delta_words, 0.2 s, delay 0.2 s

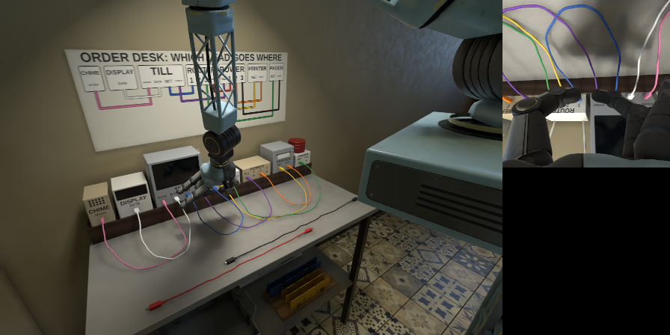R -141 428 752, -20 88 44, -92 -1 -40, 17, tips 0 -21 158, 30 125 157, 0 19 160, -30 125 157. Base. Camera 1366, -1 40 92, 100 2 0

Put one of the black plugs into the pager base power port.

R right 99 down 1 away 22 cw 14t500500500i500500500m500500500r500500500
